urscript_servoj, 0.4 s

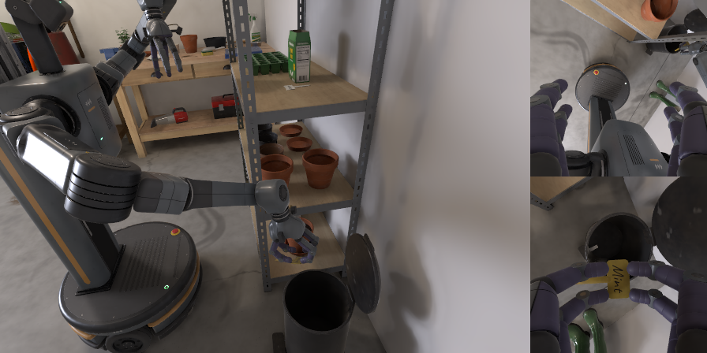R joints 88 52 -121 94 65 -54 85, 710 -347 524, 26 -15 -95, 83 -47 30, 23, tips 22 -21 155, 22 20 154, -22 24 155, -22 -24 155. L joints 139 83 -98 124 -52 106 -14, 340 219 1040, 6 -25 -97, 40 -88 25, 151, tips 22 88 176, 22 -88 176, -22 -88 176, -22 88 176. Torso joints 402. Camera 547 -934 1249, 10 83 -55, 98 -16 -6
servoj([1.5350, 0.9032, -2.1165, 1.6395, 1.1356, -0.9428, 1.4852]) # right
rq_move(217) # right
set_thumb([0.022, -0.021, 0.155]) # right
set_index([0.022, 0.020, 0.154]) # right
set_middle([-0.022, 0.024, 0.155]) # right
set_ring([-0.022, -0.024, 0.155]) # right
servoj([2.4308, 1.4515, -1.7041, 2.1684, -0.9051, 1.8556, -0.2431]) # left
rq_move(0) # left
set_thumb([0.022, 0.088, 0.176]) # left
set_index([0.022, -0.088, 0.176]) # left
set_middle([-0.022, -0.088, 0.176]) # left
set_ring([-0.022, 0.088, 0.176]) # left
set_torso([0.402])

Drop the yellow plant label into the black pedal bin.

servoj([1.3205, 0.7293, -2.1576, 1.2874, 0.9621, -0.6813, 1.5645]) # right
set_middle([-0.022, 0.021, 0.155]) # right
set_ring([-0.022, -0.020, 0.154]) # right
servoj([2.4297, 1.4541, -1.7051, 2.1710, -0.9057, 1.8552, -0.2439]) # left
